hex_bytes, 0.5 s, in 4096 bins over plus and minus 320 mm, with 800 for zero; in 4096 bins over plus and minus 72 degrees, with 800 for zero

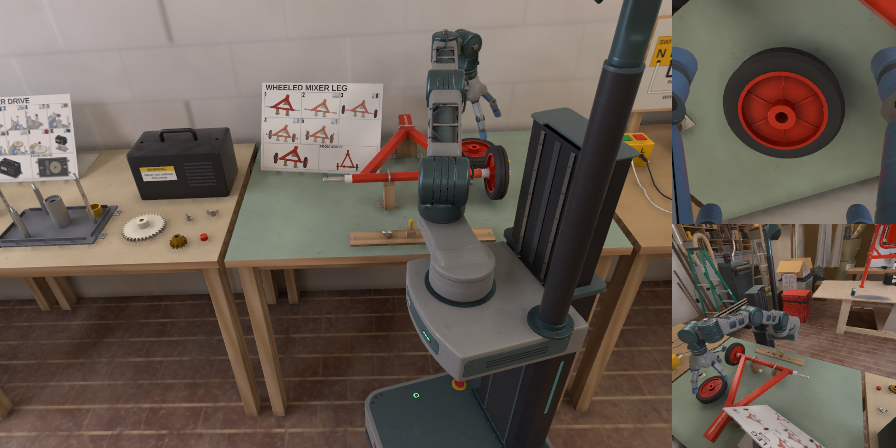R 387 709 1466, 17 98 8, -22 -4 97, 160, tips 0 -93 157, 94 0 157, 0 94 157, -93 0 158. Base. Camera 875, -4 60 80, 100 6 0

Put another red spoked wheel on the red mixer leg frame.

7F97D585A851800CD3000800800800800800800800800800800800800802800802
